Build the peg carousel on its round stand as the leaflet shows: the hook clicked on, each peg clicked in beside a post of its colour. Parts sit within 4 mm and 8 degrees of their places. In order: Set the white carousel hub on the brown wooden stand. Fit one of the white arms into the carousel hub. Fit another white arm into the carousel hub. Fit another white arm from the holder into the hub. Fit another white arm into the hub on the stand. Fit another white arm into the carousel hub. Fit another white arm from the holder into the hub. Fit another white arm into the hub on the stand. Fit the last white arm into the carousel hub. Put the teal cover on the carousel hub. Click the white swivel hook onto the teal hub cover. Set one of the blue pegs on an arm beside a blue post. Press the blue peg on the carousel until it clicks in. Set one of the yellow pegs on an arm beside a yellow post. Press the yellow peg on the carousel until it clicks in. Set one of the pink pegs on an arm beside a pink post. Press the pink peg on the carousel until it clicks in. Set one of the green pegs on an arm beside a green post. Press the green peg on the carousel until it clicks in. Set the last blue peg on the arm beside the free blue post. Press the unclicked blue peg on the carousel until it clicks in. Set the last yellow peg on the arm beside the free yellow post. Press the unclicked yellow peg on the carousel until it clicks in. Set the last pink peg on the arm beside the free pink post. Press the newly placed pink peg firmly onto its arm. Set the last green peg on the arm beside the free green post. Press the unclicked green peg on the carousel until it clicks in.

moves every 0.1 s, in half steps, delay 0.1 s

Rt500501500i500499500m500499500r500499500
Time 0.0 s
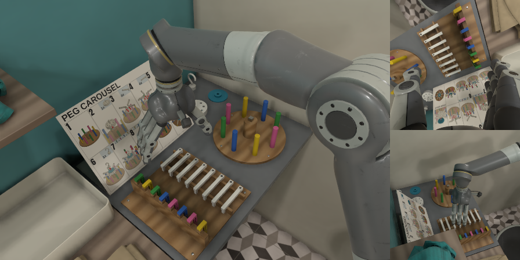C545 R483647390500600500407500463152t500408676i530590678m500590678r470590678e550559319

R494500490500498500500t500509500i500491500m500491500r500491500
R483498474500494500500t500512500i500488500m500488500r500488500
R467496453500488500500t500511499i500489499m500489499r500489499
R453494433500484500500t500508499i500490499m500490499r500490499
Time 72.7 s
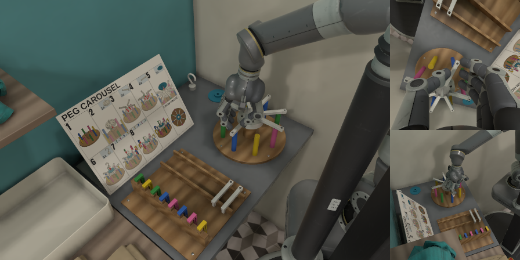C545 R528667426490599503404489527018t500478676i530519678m500520678r470519678e590549359

R471500395498522499500
R470502397499522502500
R470506397499524502500
R474524402498526499500
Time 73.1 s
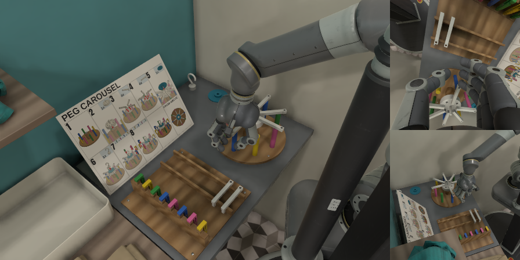C545 R521667403490599505411489544018t500478676i530519678m500520678r470519678e593548347

R476544414498528499500
R484568449497526501500
R493584480499520502500
R499574495499514502500
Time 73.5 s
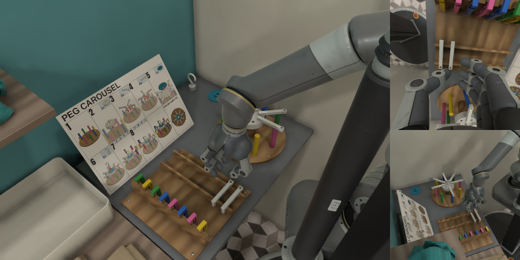C545 R517679387492599506421490560018t500478676i530519678m500520678r470519678e592548346

R500550500
R502524501500502500500
hold
hold
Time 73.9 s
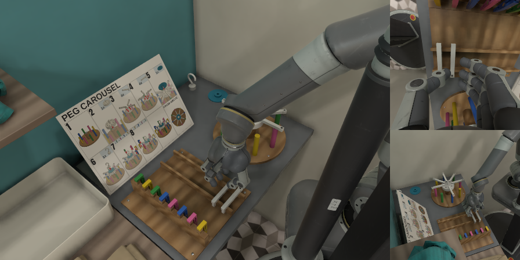C545 R517689387492599506424490564018t500478676i530519678m500520678r470519678e585549354

hold
R500514500
R500530500
R499534502
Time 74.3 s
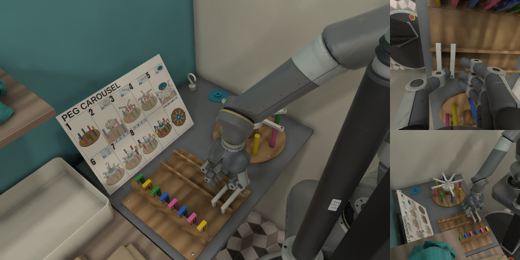C545 R517691387492599507424490564018t500478676i530519678m500520678r470519678e585549355

R498530503
R496522502
R495516504
R495508504
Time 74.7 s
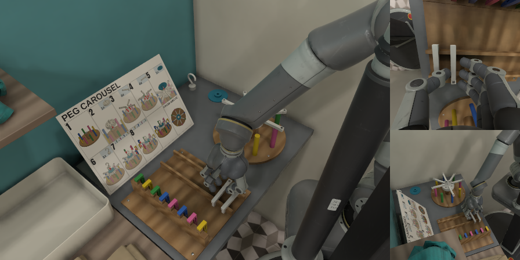C545 R516697388492599506424490564018t500478676i530519678m500520678r470519678e580551361

hold
hold
hold
Rt500505500i500496500m500495500r500496500
R500502500
